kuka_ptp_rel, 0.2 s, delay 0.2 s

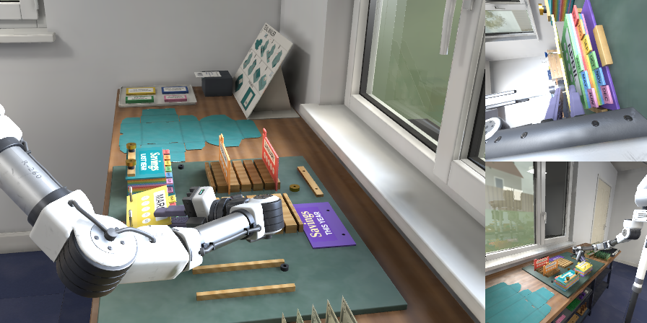R joints 49 58 -97 85 131 -106 -22, 564 114 78, -84 49 -23, 27 1 -96, 13. Torso joints 671. Base. Camera 540 -859 627, 17 90 -40, 98 -18 2

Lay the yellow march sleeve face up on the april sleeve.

PTP_REL {A1 -0.89, A2 0.58, A3 1.00, A4 -2.00, A5 0.43, A6 -1.32, A7 -0.62}
GRIP(16.6)
